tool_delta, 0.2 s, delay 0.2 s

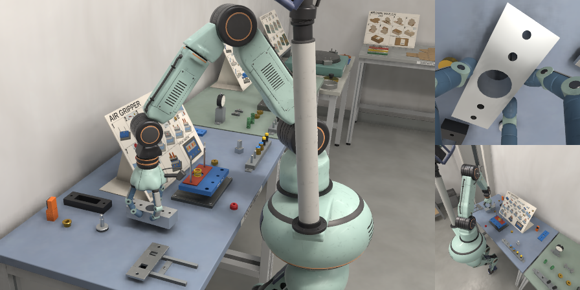R -169 716 1121, 0 100 0, -40 0 -92, 47, tips 0 -44 147, 19 15 144, -21 16 144. Base. Camera 768, 1 41 91, 100 -3 0

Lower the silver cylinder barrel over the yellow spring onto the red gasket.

R503432433500501545483t500526493i486488492m513489493 B500500500
